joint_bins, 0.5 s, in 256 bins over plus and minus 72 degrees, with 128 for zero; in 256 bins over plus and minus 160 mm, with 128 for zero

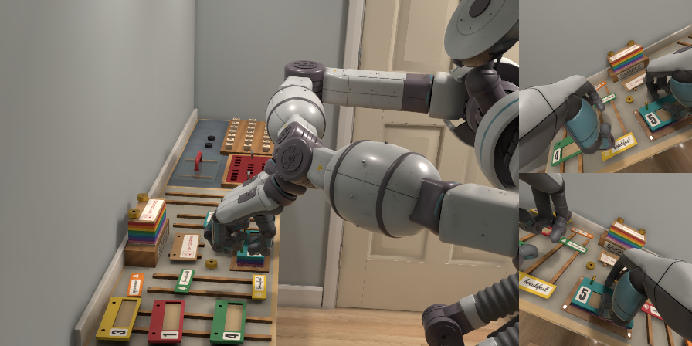R joints 126 16 -95 108 52 -81 101, 693 189 26, -3 16 -99, 100 0 -3, 7, tips 24 38 134, 26 76 135, 9 56 79. L joints -41 103 76 122 67 -57 56, 691 335 78, 0 -14 -99, -100 -1 0, 17, tips 24 -32 133, 25 -84 136, 9 -54 93. Torso joints 283. Base. Camera 616 1489 681, 3 -94 -35, -100 -5 4

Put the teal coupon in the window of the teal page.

133 132 132 132 135 126 125 26 128 126 128 127 132 128 128 127 138 128 128 128 128 128 128 128 37 128 128 128 128 128 128 128 128 128 128 128 128 128
